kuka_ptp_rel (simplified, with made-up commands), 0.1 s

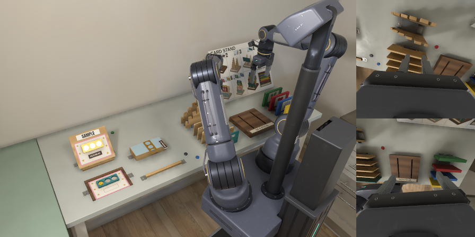R joints -2 0 -16 95 -20 80 -11, 364 -378 229, 0 0 -100, 0 -100 0, 110. L joints -38 48 8 74 -21 73 55, 437 -110 139, 0 0 -100, 3 -100 0, 31. Torso joints 478. Base. Camera -367 803 932, 60 -54 -59, -65 -76 2

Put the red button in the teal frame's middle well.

R: PTP_REL {A1 -0.03, A2 -0.02, A3 0.02, A4 0.01, A5 -0.02, A6 0.02, A7 0.05}
L: PTP_REL {A1 -1.39, A2 2.98, A3 -0.34, A4 -2.52, A5 0.21, A6 -0.56, A7 2.25}
